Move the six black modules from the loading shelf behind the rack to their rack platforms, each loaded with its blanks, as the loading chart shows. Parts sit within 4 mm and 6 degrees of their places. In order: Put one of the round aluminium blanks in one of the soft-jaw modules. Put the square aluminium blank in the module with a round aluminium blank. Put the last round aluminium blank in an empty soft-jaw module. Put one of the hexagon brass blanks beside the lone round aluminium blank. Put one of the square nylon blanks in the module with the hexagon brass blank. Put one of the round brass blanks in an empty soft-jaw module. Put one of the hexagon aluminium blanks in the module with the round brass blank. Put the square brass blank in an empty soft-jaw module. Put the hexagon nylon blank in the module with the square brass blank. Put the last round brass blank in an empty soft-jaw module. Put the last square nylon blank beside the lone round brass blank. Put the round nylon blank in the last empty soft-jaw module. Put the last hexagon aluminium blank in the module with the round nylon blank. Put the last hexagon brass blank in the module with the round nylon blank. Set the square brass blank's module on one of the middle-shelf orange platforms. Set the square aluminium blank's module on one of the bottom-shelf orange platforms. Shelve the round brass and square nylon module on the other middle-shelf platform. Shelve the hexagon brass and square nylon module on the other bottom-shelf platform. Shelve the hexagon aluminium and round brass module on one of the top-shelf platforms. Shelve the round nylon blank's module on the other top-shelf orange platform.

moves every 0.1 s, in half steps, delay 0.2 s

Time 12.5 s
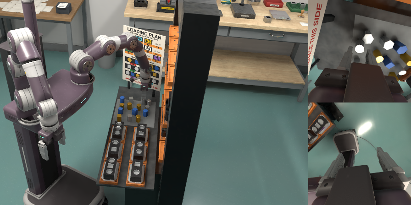C537 R414760494500600500453500412094e385652532 L507836702499600500496500400039e480719677

L498546499
L498540499
L498522499
L498504499501500498460
hold
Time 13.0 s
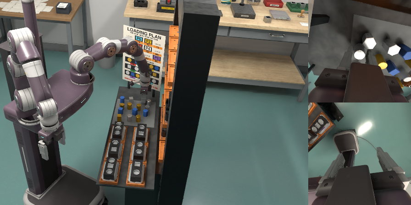C537 R414760494500600500453500412094e385652532 L507845702499600499495499400039e480728678

L498496499
hold
L500494500
L498476499
L500452497
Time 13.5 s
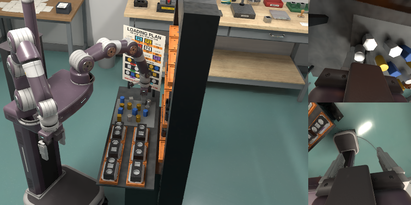C537 R414760494500600500453500412094e385652532 L507845702500600500495500400028e480728678

L499430494
L498418486
L496432456
L496458424
L497480394
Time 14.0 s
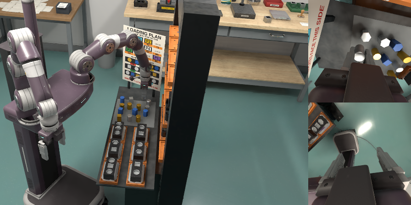C537 R414760494500600500453500412094e385652532 L507829698501600500495500400028e480711675

L497492376
L495498367
L494498364
L494498364
L494498364
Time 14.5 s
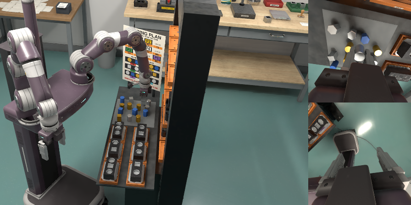C537 R414760494500600500453500412094e385652532 L506827667500600501495501400028e487702657

L493498365
Re500502500 L494498364e525492400
L494498364
L494498364498500499500
L492498364
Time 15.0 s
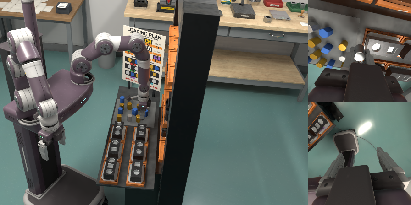C537 R414760494500600500453500412094e385652532 L505826632500600501495501400028e493700631

L492498364
L492498364
L492498364
L490498366497500500500
L490498366
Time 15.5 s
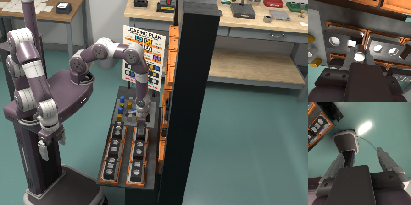C537 R414760494500600500453500412094e385652532 L504826597500600501495501400028e489700601

L493496365
L493496365
L493498365
L493498365
L493496373
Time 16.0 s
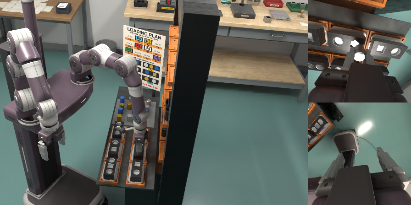C537 R414760494500600500453500412094e385652532 L503826562500600501496501400028e480705579

L494498384
L496502411
L497508442
L498506470
hold
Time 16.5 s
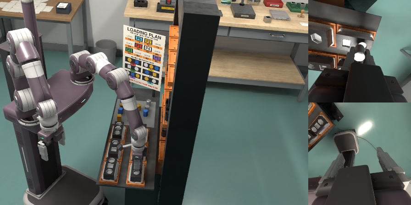C537 R414760494500600500453500412094e385652532 L502827536500600501495501400028e473714567

hold
hold
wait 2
L499498504
hold
L500498503
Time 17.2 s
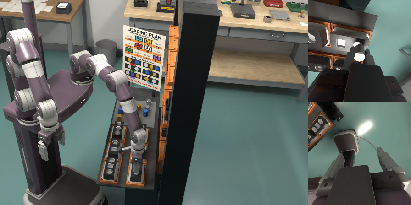C537 R414760494500600500453500412094e385652532 L502827535500600500495500400028e473715567

hold
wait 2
L499502504
L497506508
L497508508
L497508508500500503500
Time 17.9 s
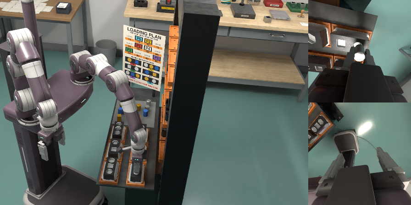C537 R414760494500600500453500412094e385652532 L502828535500600500495500400028e473715567

L498508506
L499510504
L500510503
L499508502
L499508502
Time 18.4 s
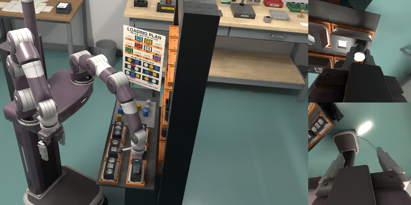C537 R414760494500600500453500412094e385652532 L501831536499600501495501400028e474718567

L499510502
L499510502
L499506502
hold
hold
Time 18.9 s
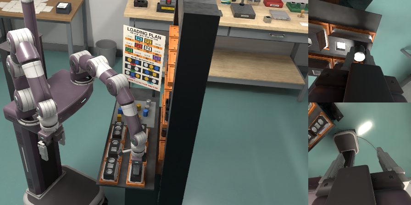C537 R414760494500600500453500412094e385652532 L502834536499600501495501400028e474720567

L499498502500500500514
L499498502500500500507
hold
hold
L499492502
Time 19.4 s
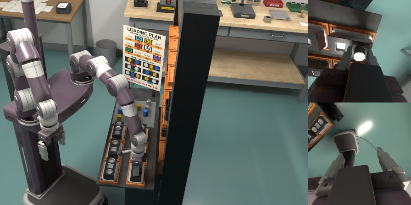C537 R414760494500600500453500412094e385652532 L501834536499600501495501400035e474720567

L499470502
L498446506
L499428514
L497428533
L494452569502496501500
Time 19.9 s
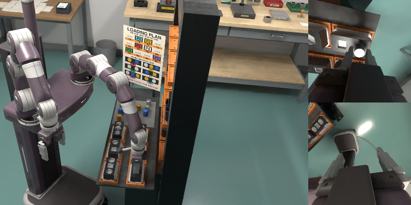C537 R414760494500600500453501412094e385652532 L501827537499600500495500400035e474711568

L490482604502494501500
L489498625502494501500
L488504635502494501500
L486506639502494501500
L485506640500494500500
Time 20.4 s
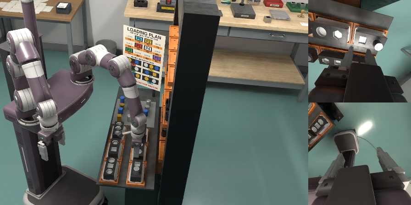C537 R414760494500600501453501412094e385652532 L499819560499600500499500400035e477697581

L486506639501494498500
Re500502500 L488506640503494500500e537490582
L486506639502494501500
L486506639500492500500
L486504639500492500500
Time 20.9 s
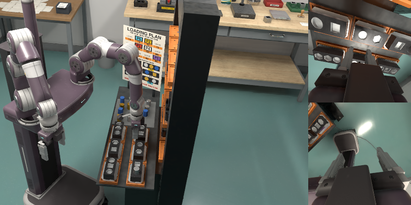C537 R414760494500600500453501412094e385652532 L496820596499600500505500400035e487693603

Re500502500 L489504638500494500500e511502623
Re499502502 L492502638503494500500e503504626
L490504639503494500500
L486504639503492500500
L484504637503492500500
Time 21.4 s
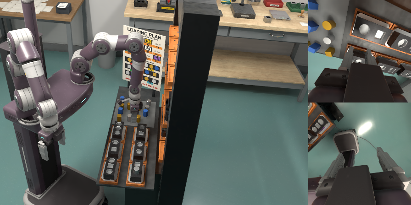C537 R414760494500600501453501412094e385652532 L493821628499600499510499401035e490694629

L486504636501494498500
L484506635501494498500
L484506635500494500500
L486504639500492500500
L486502641501492498500
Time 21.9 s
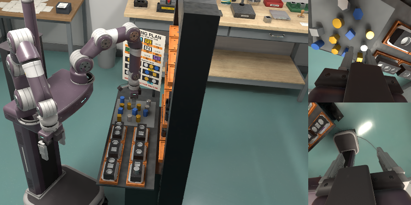C537 R414760494500600500453501412094e385653532 L489823668499600499517500401035e480697665

L483508629503494500500
L486528603504496501500
L492546572504496501500
L496552538
L497544513
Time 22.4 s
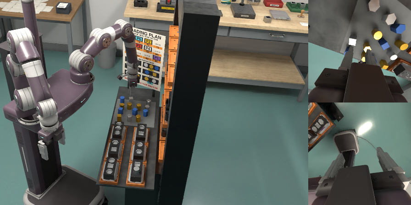C537 R414760494500600500453500412094e385653532 L486828699500600499522499402035e471706682

L499526502
hold
hold
hold
hold
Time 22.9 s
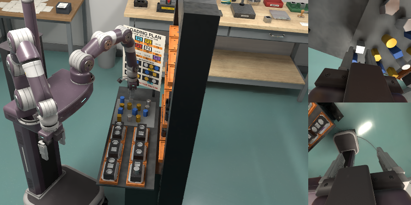C537 R414760494500600500453500412094e385653532 L486836702499600500523500403035e471712684

hold
L500498497
hold
hold
L498516496
L498536496
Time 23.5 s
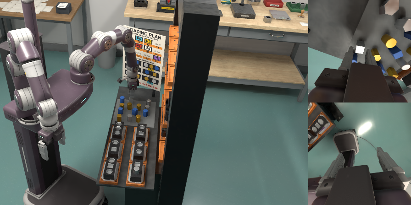C537 R414760494500600500453500412094e385653532 L486836702499600500523500403035e471712684

L497544498
L498538499
L498520499
L500504497500500500464
hold
